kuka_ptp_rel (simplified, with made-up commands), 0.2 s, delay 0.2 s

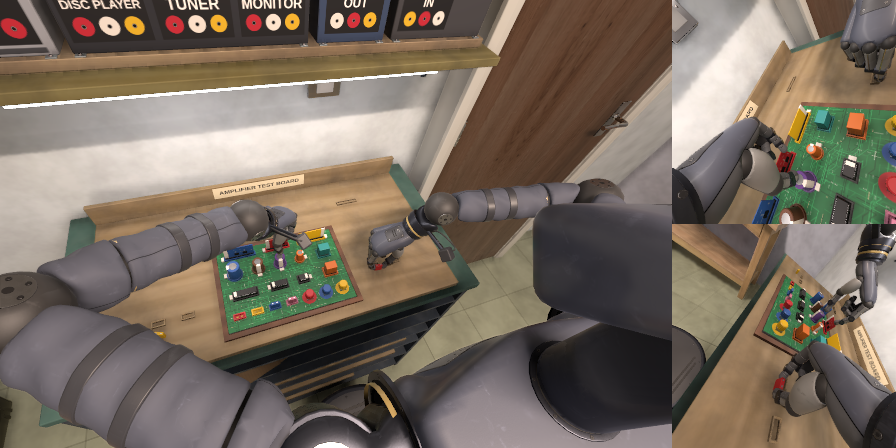R joints 76 48 -98 118 81 -42 -13, 414 -71 38, 0 0 -100, 16 99 0, 5, tips 15 34 124, 16 62 125, 7 45 62, -10 43 56, -22 42 51. L joints 103 52 -120 114 69 -35 33, 513 151 89, -1 0 -100, -75 66 0, 18, tips 15 -24 125, 15 -70 125, 6 -43 74, -10 -40 66, -22 -39 60. Torso joints 720. Camera 78 252 739, 55 -29 -78, -34 -93 11

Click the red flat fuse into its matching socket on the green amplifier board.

R: PTP_REL {A1 0.01, A2 0.20, A3 -0.02, A4 0.39, A5 -0.32, A6 0.03, A7 0.29}
R: GRIP(0.0)
L: PTP_REL {A1 0.04, A2 0.06, A3 0.07, A4 0.33, A5 -0.40, A6 -0.17, A7 0.43}
L: GRIP(17.4)
